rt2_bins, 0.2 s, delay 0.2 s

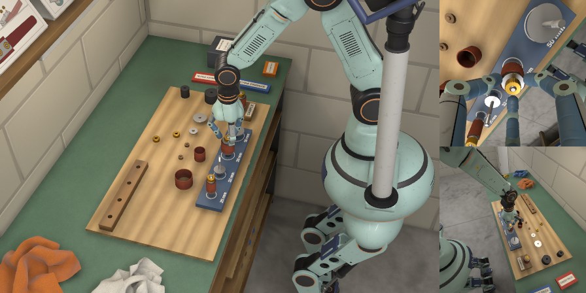R 376 76 111, -1 -1 -100, -100 -1 1, 35, tips 0 -25 146, 22 13 147, -22 13 147. Base. Camera 49 1290 1268, 20 -69 -69, -96 -28 0

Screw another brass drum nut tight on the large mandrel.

0 128 128 128 128 128 128 213 128 130 128 126 127 128 130 127 128 128 128 128
